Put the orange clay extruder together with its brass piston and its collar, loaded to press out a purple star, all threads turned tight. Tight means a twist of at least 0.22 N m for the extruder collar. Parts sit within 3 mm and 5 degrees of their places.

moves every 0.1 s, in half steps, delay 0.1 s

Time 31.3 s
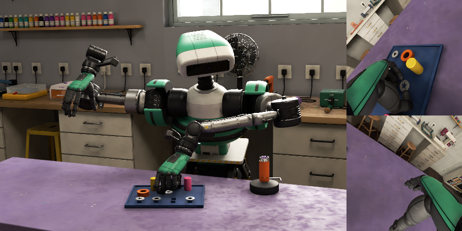C511 R417587721501600499445500416096t515488623i521606624m504606625r487607622l472604602e404589806 L491647659500600500572501569015t517474606i517432607m506457574r490460566l479461560e591590691

Lt500498500i500504500
Lt500497500i500504500
Lt500496500i500504500
Lt500499500i500501500m500500499l500500499
Lt500497499i500503499m500500497r500500497l500500497
hold
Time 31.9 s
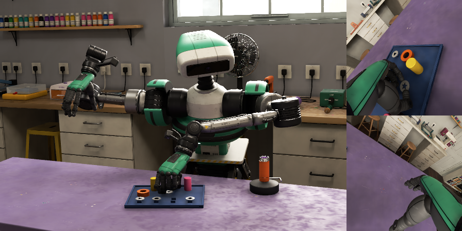C511 R417587721501600499445500416096t515488623i521606624m504606625r487607622l472604602e404589806 L491647659500600500572501569012t517473607i518435608m506457574r490460566l479461560e591590691

L498504497t501496498i501505498m500500497r500500497
L498500497m500500497r500500497l501499497
L496494498
L496486498m500500497r500500497
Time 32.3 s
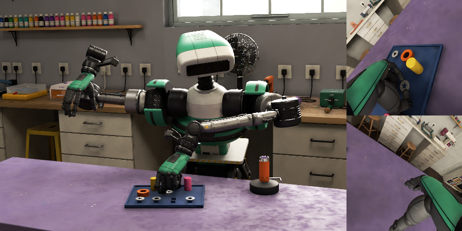C511 R417587721501600499445500416096t515488623i521606624m504606625r487607622l472604602e404589806 L491646659500600500572500569012t518473607i518435608m506456570r490460563l479461556e591590691

L497482500t499497498m500500497r500500497l500500498
L498478497
L498466497m500500497r500499498l500499498
L498446497
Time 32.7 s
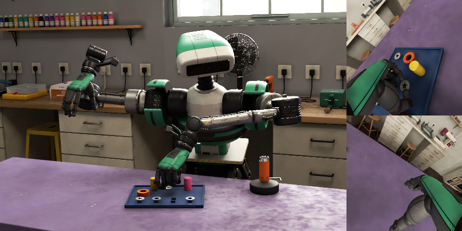C511 R417587721501600499445500416096t515488623i521606624m504606625r487607622l472604602e404589806 L491642659500600500572500569012t518472607i518435608m506456567r490460559l479460553e591588691

L506426498499498498500e527460510
L523414498500496497500m500499499r500499499
L548418498502494499500
L577442498500492500500
